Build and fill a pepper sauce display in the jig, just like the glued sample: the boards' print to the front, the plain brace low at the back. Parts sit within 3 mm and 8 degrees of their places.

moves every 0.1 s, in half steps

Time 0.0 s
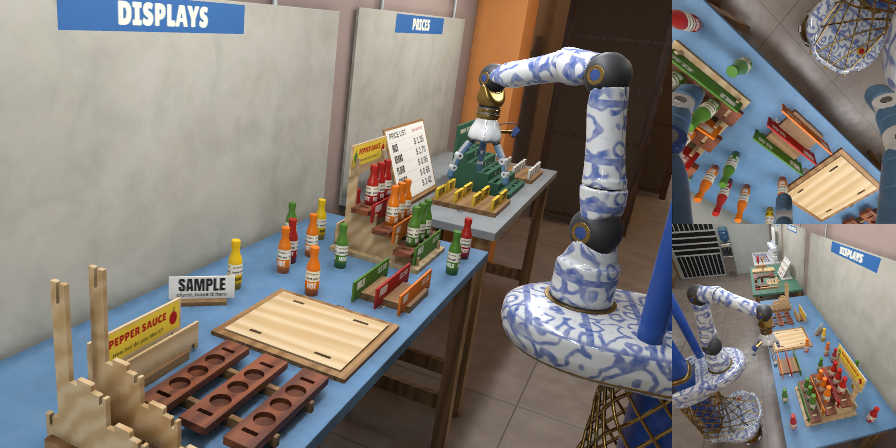C519 R603599664501600500477500403142t500418647i571541647m429541647e647523597

hold
R500494500
R500480500e500482500
R500464500e500464500
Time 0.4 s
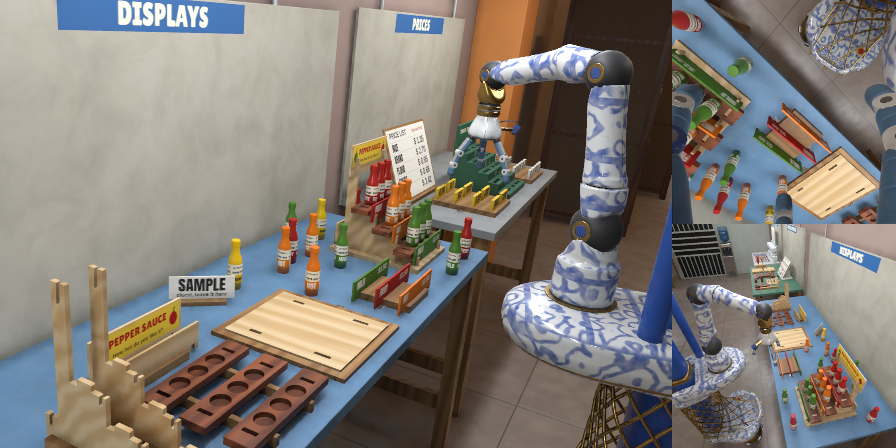C519 R603596664501600500477500403142t500418647i571541647m429541647e647522597

R500452500e500454500
R500448500e500456500
R500450500e500456500
R500456500e500456500
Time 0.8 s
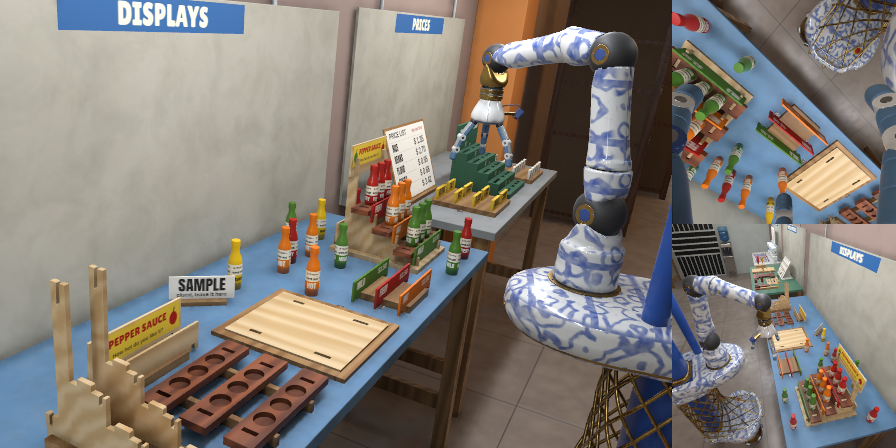C519 R603585664501600500477500403142t500418647i571541647m429541647e647513596

R500462500e500456500
R500474500e499462502
hold
hold
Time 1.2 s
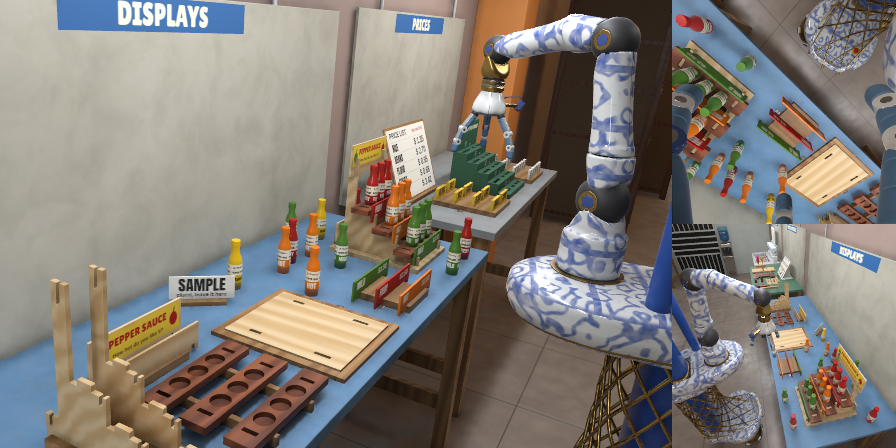C519 R603581664501600500477500403142t500418647i571541647m429541647e647506597

hold
R500498500
hold
B501501500
B503506498
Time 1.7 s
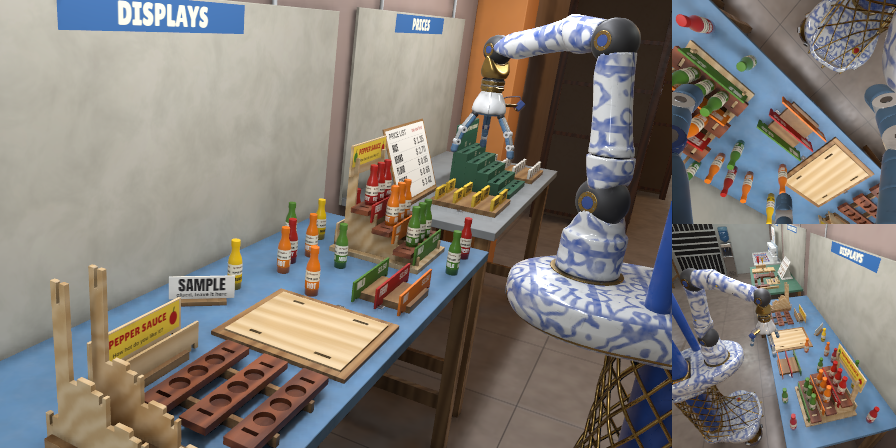C519 R603581664501600500477500403142t500418647i571541647m429541647e647506597

B505514495
B509523493
B512531491
B515538488
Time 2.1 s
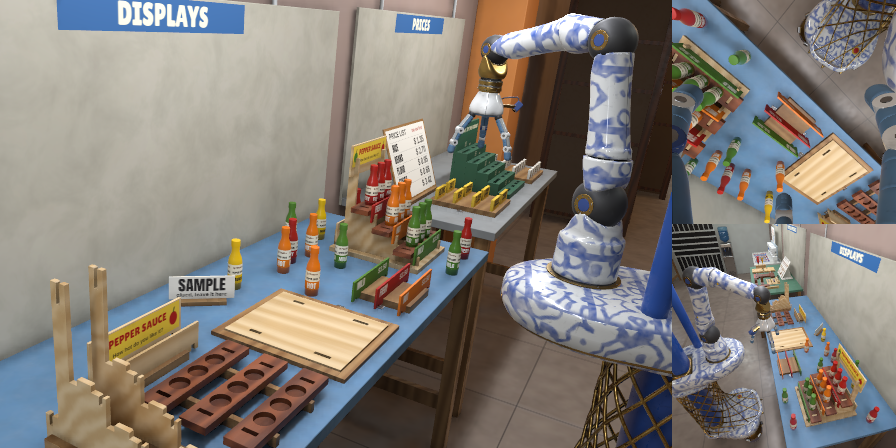C519 R599581658501600500475500403142t500418647i571541647m429541647e642506589

B518545486
B521551484
B523556483
B525560481
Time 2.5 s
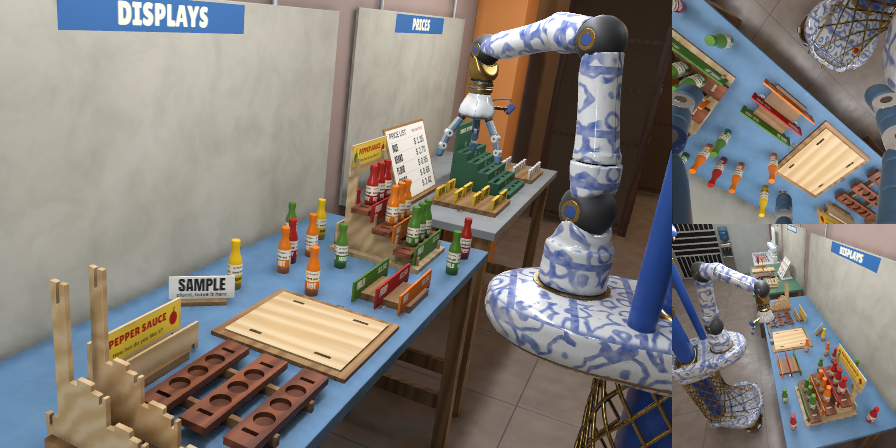C519 R590581643501600500471500404142t500418647i571541647m429541647e629506573

B527564480
B528567479
B528569479
B528569479
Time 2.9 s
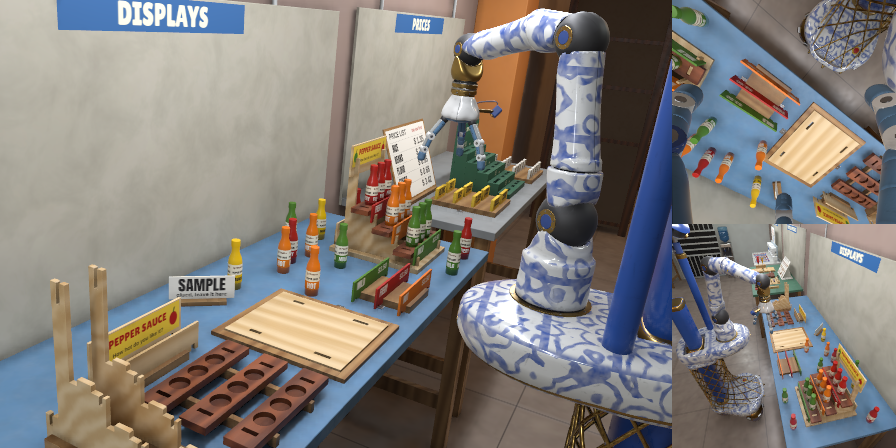C519 R576581623501600500466500406142t500418647i571541647m429541647e611506551

B528568479
B527566479
B526563480
B525559482
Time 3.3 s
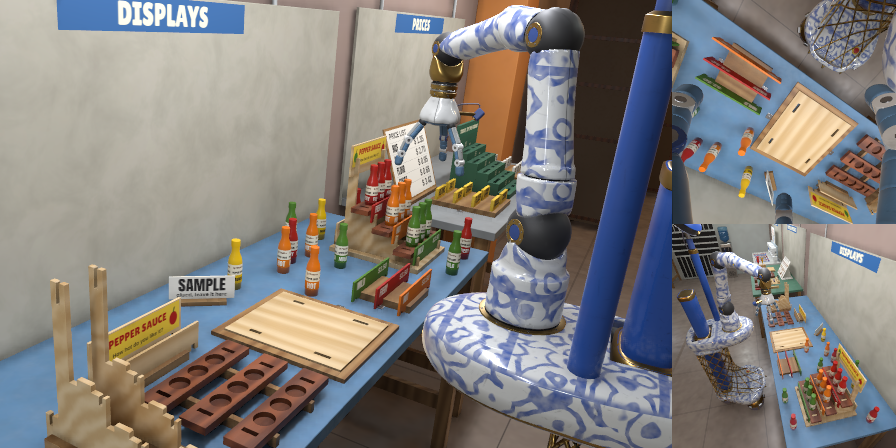C519 R561581605501600500460500408142t500418647i571541647m429541647e592506531

B523555483
B520549485
B517543487
B514536489
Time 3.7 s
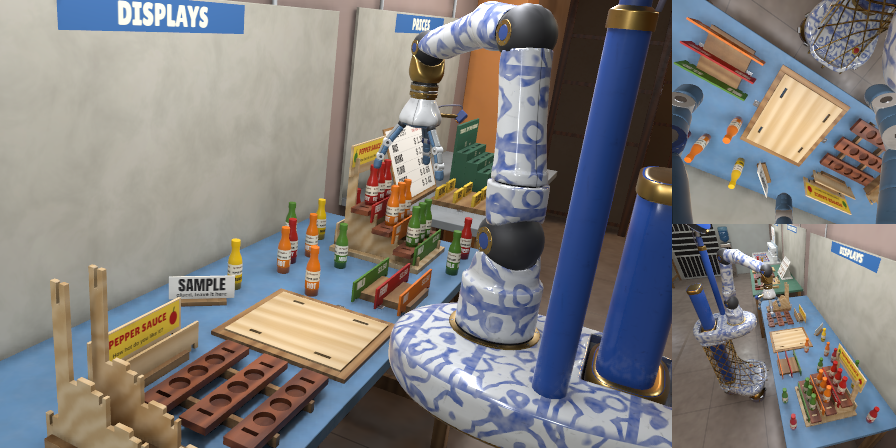C519 R549581591501600500456500410142t500418647i571541647m429541647e577506516

B511528491
B508520494
B505512496
hold
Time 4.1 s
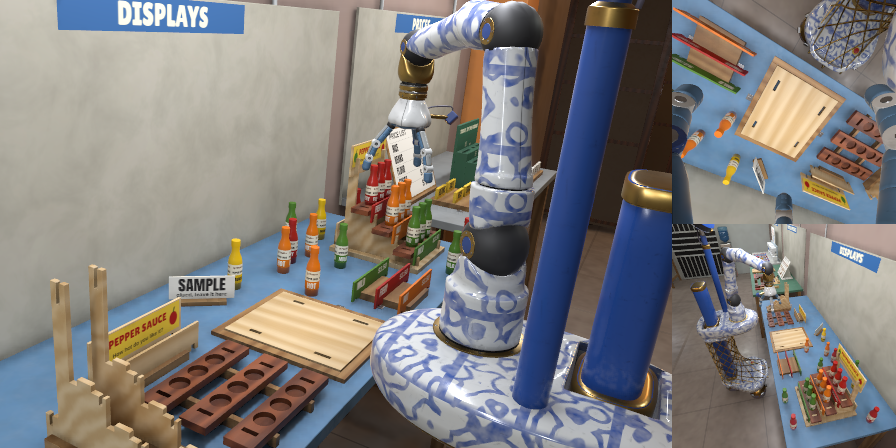C519 R543581586501600500454500411142t500418647i571541647m429541647e570506510

hold
hold
hold
hold
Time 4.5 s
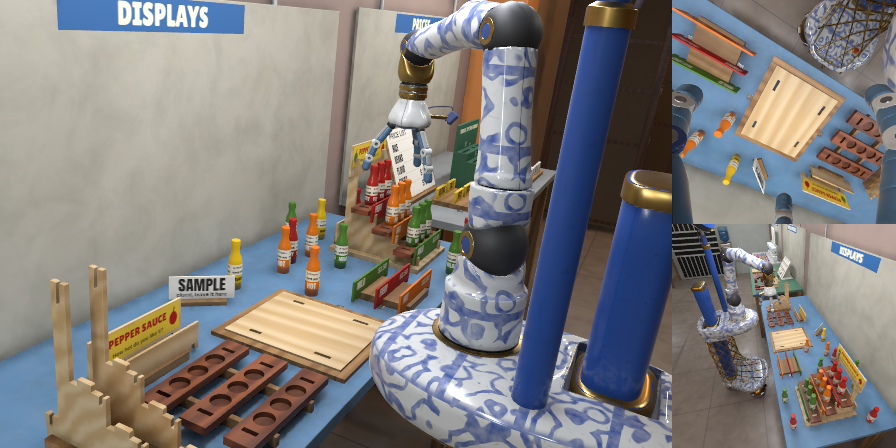C519 R543581586501600500454500411142t500418647i571541647m429541647e570506510

hold
R492498488t500502500i499499500m501499500
R479498472t500507500i494497500m506497500
R462500451502500501500t500512500i490494500m510494500
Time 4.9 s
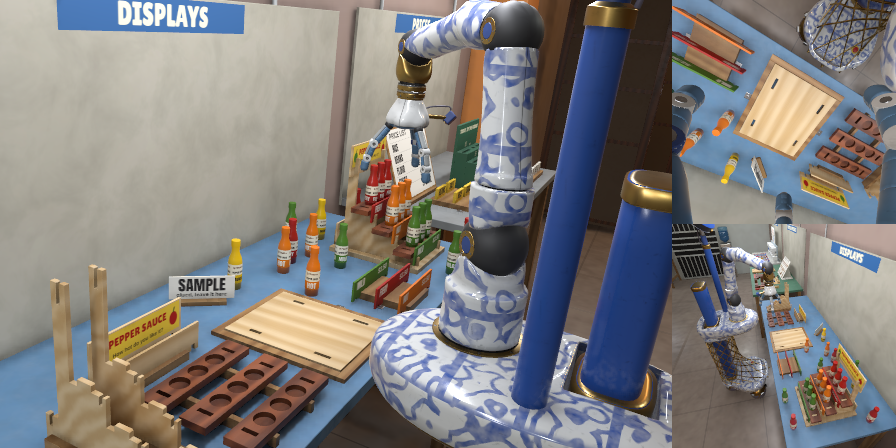C519 R542581583501600500454500411142t500421647i569540647m431540647e570506508

R449504436502500504500t500511500i490495500m510495500
R438508421t500509500i491495500m509495500
R433510415500500503500t500506500i491495500m509495500
R432512412502500504500t500505500i491494500m509494500
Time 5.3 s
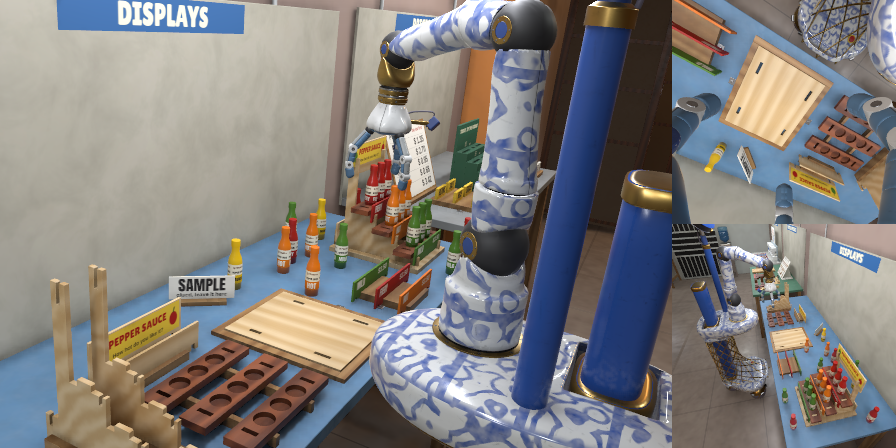C519 R529583568499600502454501411115t500434647i556533647m444533647e572505499

R432512412501500506500t500505500i491495500m509495500
R432512412t500506500i491495500m509495500
R431514413499498504500t500507500i491495500m509495500
R432516412501498506500t500508500i491494500m509494500
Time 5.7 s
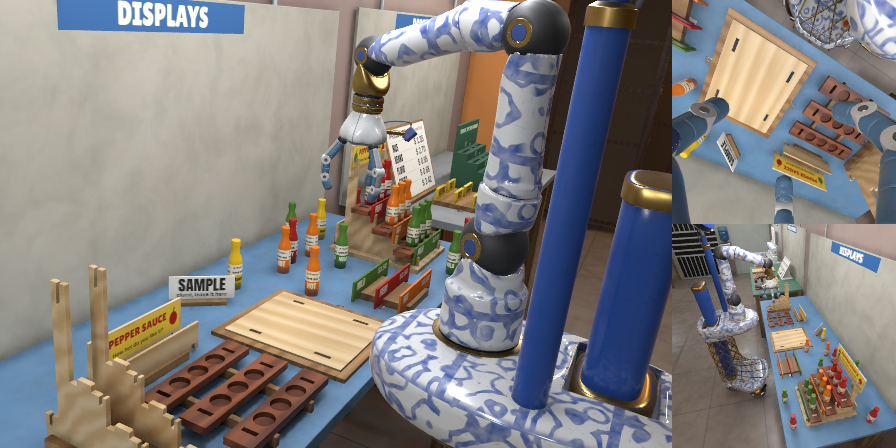C519 R515585550496600503454501411094t500441647i546527647m454526647e574505492

R434514410501500506500t500508500i490494500m510494500
R432514412501500506500t500508500i490494500m510494500
R432518412501500506500t500508500i489494500m511494500
R432520412501500506500t500509500i489494500m511494500
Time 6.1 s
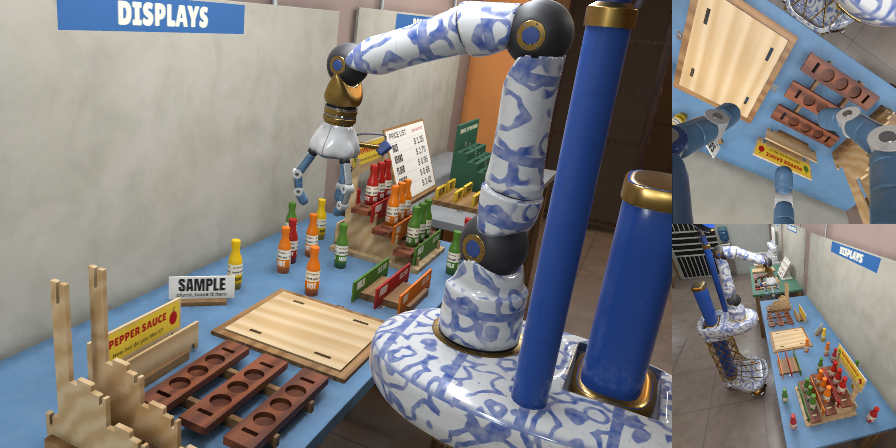C519 R501589532493600505454501411069t500451647i534520647m466520647e575505490

R434518410501500506500t500512499i489494499m511494499
R434520410501500506500t500512499i495497499m505497499
R436522410501500506500t500512500i495497500m505497500
R438526411501498506500t500512500i496498500m504498500
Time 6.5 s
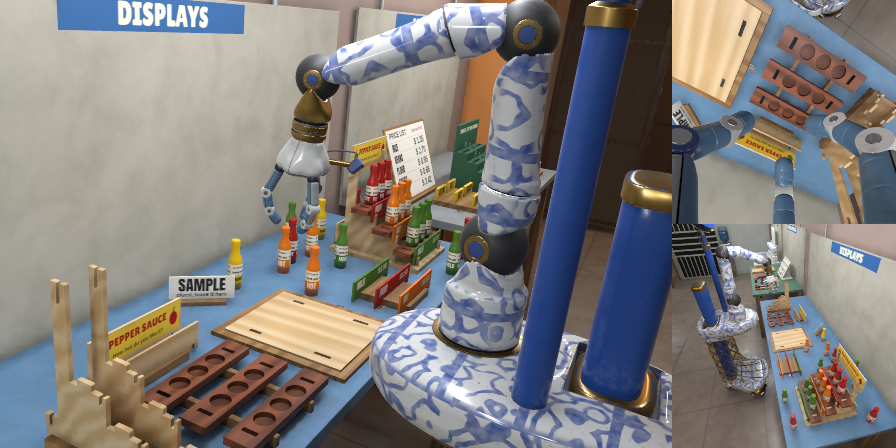C519 R488593513490599507454502411046t500465646i525515646m475514646e570505494

R438530411502498507500t500502500i499499500m501499500
R435534414501500508500t500507498i489493496m511493496
R434538416499500507500t500502500i499499500m501499500
R429542422501500506500t500504501e412522545
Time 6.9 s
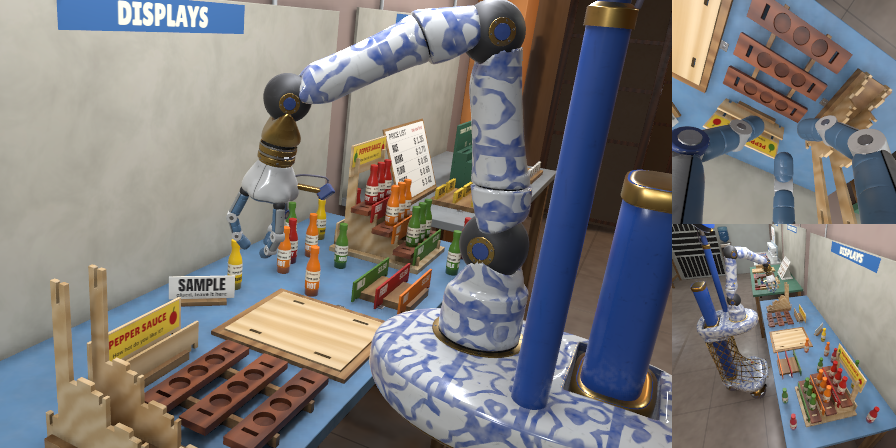C519 R475600495486599508454501411030t500473646i518510645m482510645e558506501

R425546427501500506500t500501500i500500501m501500500e402530539
R421548436501500506500t500508497i489494495m511494495
R418550439501500506500t500501500i501501500m499501500
R414552444
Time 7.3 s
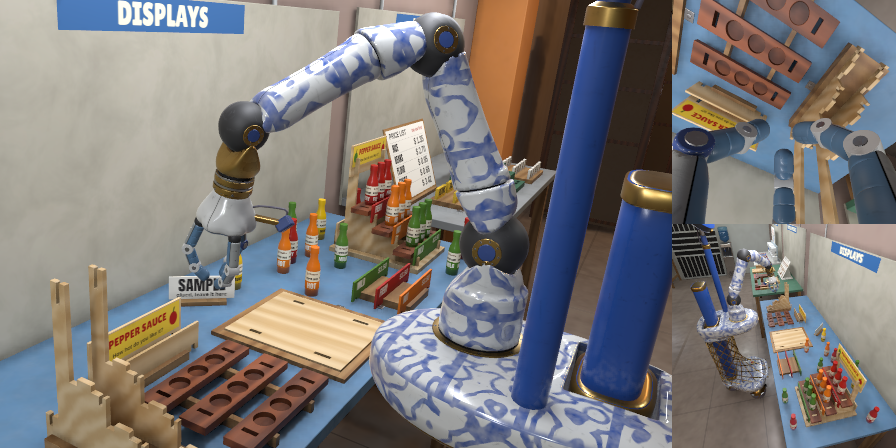C519 R459610481484598510454501411021t500478645i514508644m486508644e537514506

R413552448
R414556454501500506500
R416562458
R424568464
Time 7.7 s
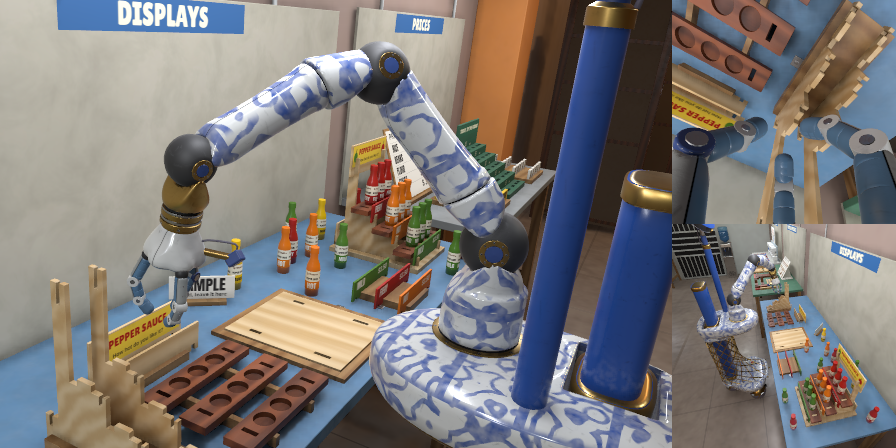C519 R442621470483598510454501411033t500475647i521512646m479512646e517527502

R436572471
R456564485
R477552497
R490530502
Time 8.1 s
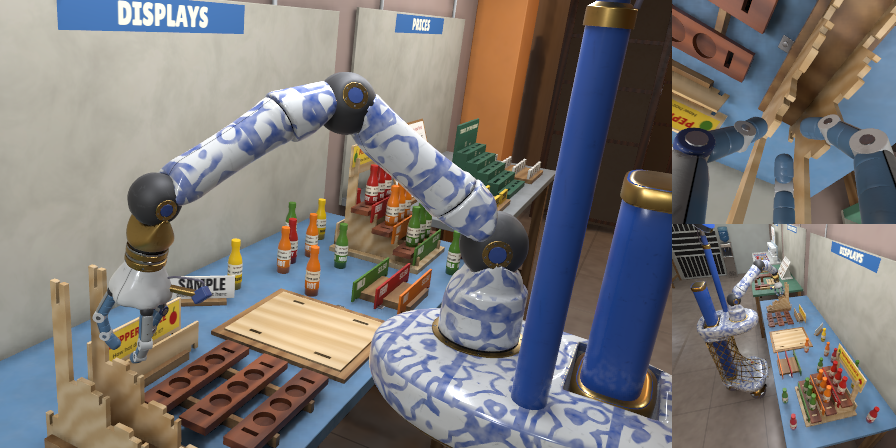C519 R433634466482598510454501411034t500475647i521512646m479512646e507538498

hold
hold
hold
hold
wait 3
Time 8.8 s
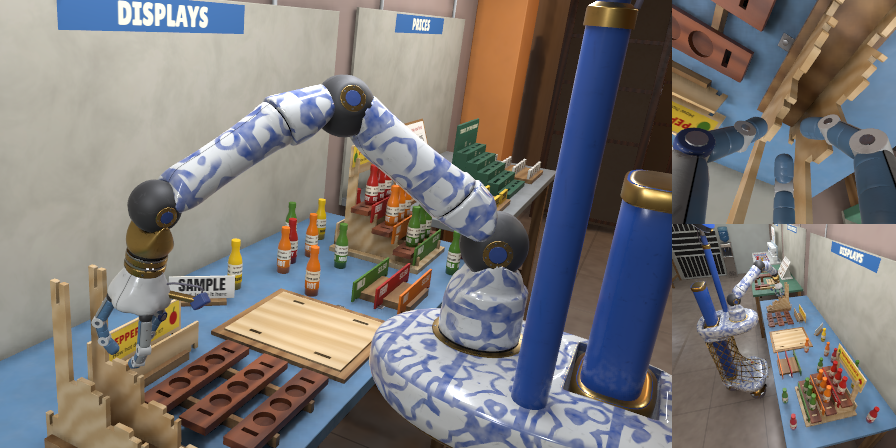C519 R432636466481598510454500411034t500475647i521512646m479512646e506538498

R497520503
R496540505
R495556503
R495556503
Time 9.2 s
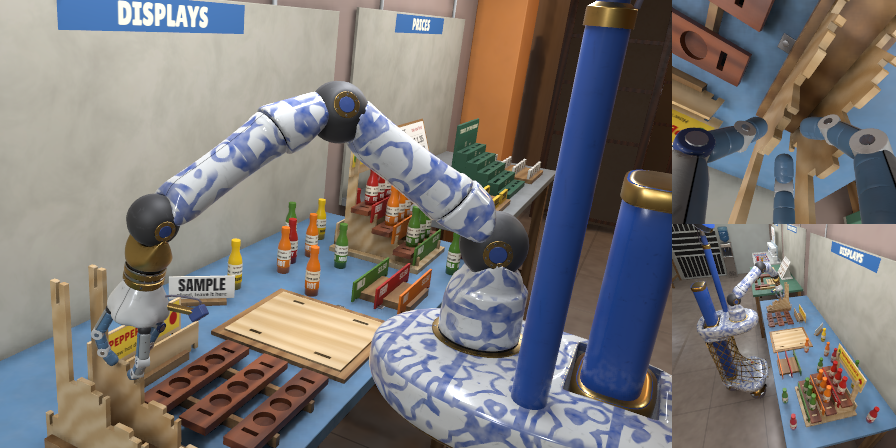C519 R431643467482598510454500411034t500475647i521512646m479512646e504542498

R496554505
R497544503
R499526502
hold
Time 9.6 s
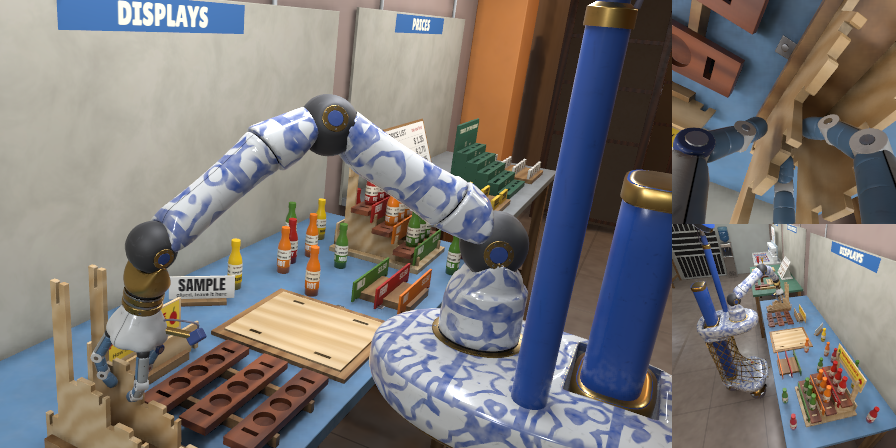C519 R431652468482598510454500411034t500475647i521512646m479512646e501546497

hold
Rt500503500i498499500m501499500
Rt500505500i497498500m503498500
Rt500505500i497498500
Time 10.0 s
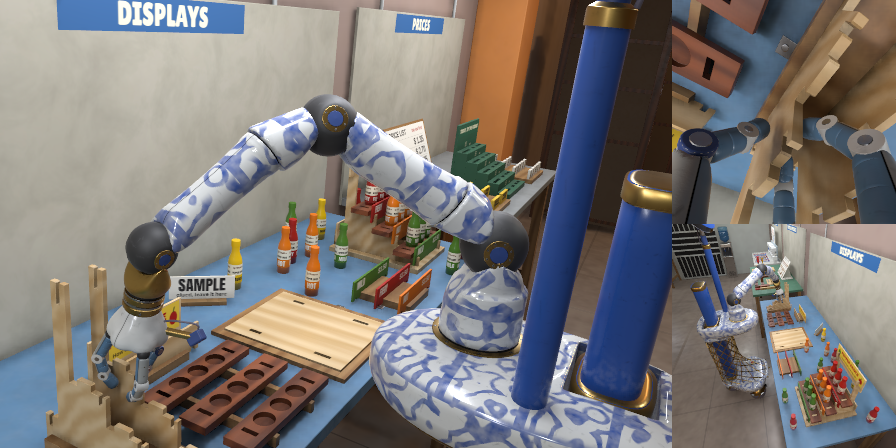C519 R431652468481598510454500411029t500478647i520511646m480511646e501546497

Rt500505500i496498500m503498500
Rt500505500i496498500m503498500
Rt500505500m503498500
Rt500505500i496498500m503498500
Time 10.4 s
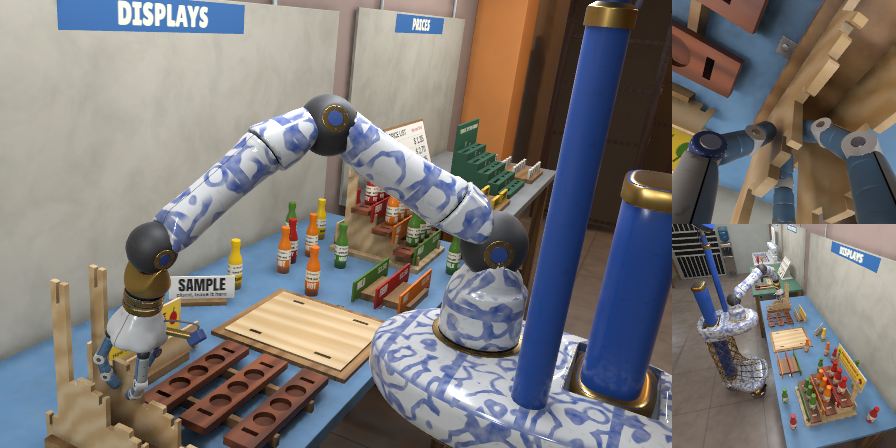C519 R431652468481598510454500411019t500484647i516509646m484509646e501546497

Rt500505500i496498500m504498500
Rt500505500i496498500
Rt500499500i501500500m504498500
Rt500499499m504497500
